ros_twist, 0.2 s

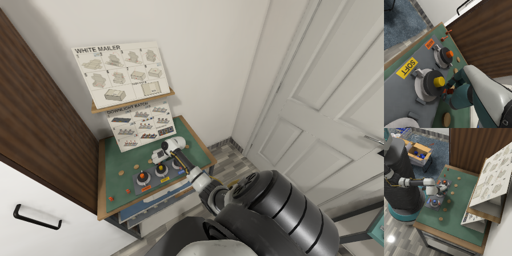R 523 -216 49, 34 -4 -94, 29 95 7, 0, tips 16 37 124, 17 58 125, 6 41 73, -10 43 56, -22 42 51. Base. Head -43 42. Camera 53 -61 753, 54 -50 -67, -68 -73 0

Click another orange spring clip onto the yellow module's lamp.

twist: {linear: {x: 0.000, y: 0.000, z: -0.005}, angular: {x: 0.00, y: 0.00, z: 0.00}}
gripper: {position: 0.000}
thumb: {thumb_x: 0.000, thumb_y: 0.000, thumb_z: 0.000}
index: {index_x: 0.000, index_y: 0.000, index_z: 0.000}
middle: {middle_x: 0.000, middle_y: 0.000, middle_z: 0.000}
ring: {ring_x: 0.000, ring_y: 0.000, ring_z: 0.000}
little: {little_x: 0.000, little_y: 0.000, little_z: 0.000}
cmd_vel: {linear: {x: 0.000, y: 0.000}, angular: {z: 0.00}}
head: {pan: 0.00, tilt: 0.00}
